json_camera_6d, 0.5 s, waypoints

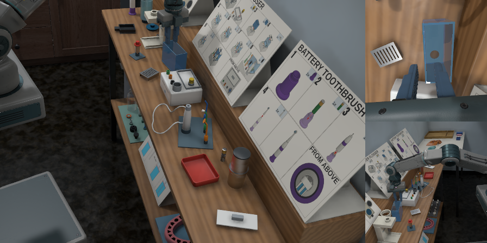R -42 -313 1780, -7 78 63, 85 -28 44, 23. Base. Camera 1811, 8 -77 -63
{"arm": {"position": [-0.042, -0.313, 1.780], "rotation": [-0.521, -0.564, 0.641, 0.851, -0.285, 0.441], "gripper": 0.023}, "base": [0.000, 0.000, 0.000]}

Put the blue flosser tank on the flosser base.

{"arm": {"position": [-0.046, -0.311, 1.790], "rotation": [-0.485, -0.579, 0.655, 0.871, -0.252, 0.423], "gripper": 0.022}, "base": [0.000, 0.000, 0.000]}
